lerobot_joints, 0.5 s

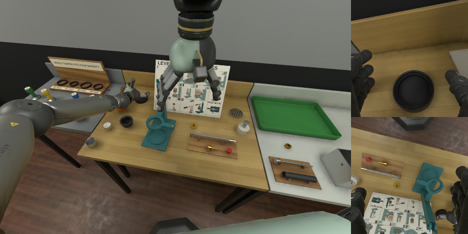R joints 152 22 -112 113 -71 54 89, 404 -78 410, 0 0 -100, 0 100 0, 126, tips 0 -75 145, 23 74 147, 0 74 147, -23 74 147. L joints 85 20 -127 57 4 -19 -168, 883 132 96, 89 -23 -40, -34 -91 -24, 107, tips 0 63 145, 23 -61 147, 0 -61 147, -23 -61 147. Torso joints 777. Base. Camera 134 -10 642, 66 -8 -74, -13 -99 0
{"right_j1.pos": 152.1, "right_j2.pos": 22.1, "right_j3.pos": -112.0, "right_j4.pos": 112.9, "right_j5.pos": -70.7, "right_j6.pos": 53.6, "right_j7.pos": 88.8, "right_grip.pos": 100, "right_thumb_x.pos": 0.0, "right_thumb_y.pos": -75.3, "right_thumb_z.pos": 145.1, "right_index_x.pos": 23.0, "right_index_y.pos": 73.6, "right_index_z.pos": 146.7, "right_middle_x.pos": 0.0, "right_middle_y.pos": 73.6, "right_middle_z.pos": 146.7, "right_ring_x.pos": -23.0, "right_ring_y.pos": 73.6, "right_ring_z.pos": 146.7, "left_j1.pos": 84.6, "left_j2.pos": 19.6, "left_j3.pos": -126.8, "left_j4.pos": 56.9, "left_j5.pos": 4.1, "left_j6.pos": -19.2, "left_j7.pos": -167.8, "left_grip.pos": 85, "left_thumb_x.pos": 0.0, "left_thumb_y.pos": 63.5, "left_thumb_z.pos": 145.0, "left_index_x.pos": 23.0, "left_index_y.pos": -61.5, "left_index_z.pos": 147.1, "left_middle_x.pos": 0.0, "left_middle_y.pos": -61.5, "left_middle_z.pos": 147.1, "left_ring_x.pos": -23.0, "left_ring_y.pos": -61.5, "left_ring_z.pos": 147.1, "t1.pos": 776.8, "forward.pos": 0.0, "left.pos": 0.0, "turn_left.pos": 0.0}

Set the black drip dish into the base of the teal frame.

{"right_j1.pos": 152.1, "right_j2.pos": 22.1, "right_j3.pos": -112.0, "right_j4.pos": 112.9, "right_j5.pos": -70.7, "right_j6.pos": 53.6, "right_j7.pos": 88.8, "right_grip.pos": 100, "right_thumb_x.pos": 0.0, "right_thumb_y.pos": -75.3, "right_thumb_z.pos": 145.1, "right_index_x.pos": 23.0, "right_index_y.pos": 73.6, "right_index_z.pos": 146.8, "right_middle_x.pos": 0.0, "right_middle_y.pos": 73.6, "right_middle_z.pos": 146.8, "right_ring_x.pos": -23.0, "right_ring_y.pos": 73.6, "right_ring_z.pos": 146.8, "left_j1.pos": 76.5, "left_j2.pos": 12.1, "left_j3.pos": -127.0, "left_j4.pos": 40.0, "left_j5.pos": 6.1, "left_j6.pos": -13.4, "left_j7.pos": -166.9, "left_grip.pos": 79, "left_thumb_x.pos": 0.0, "left_thumb_y.pos": 57.5, "left_thumb_z.pos": 145.0, "left_index_x.pos": 23.0, "left_index_y.pos": -57.5, "left_index_z.pos": 147.0, "left_middle_x.pos": 0.0, "left_middle_y.pos": -57.5, "left_middle_z.pos": 147.0, "left_ring_x.pos": -23.0, "left_ring_y.pos": -57.5, "left_ring_z.pos": 147.0, "t1.pos": 776.8, "forward.pos": 0.0, "left.pos": 0.0, "turn_left.pos": 0.0}
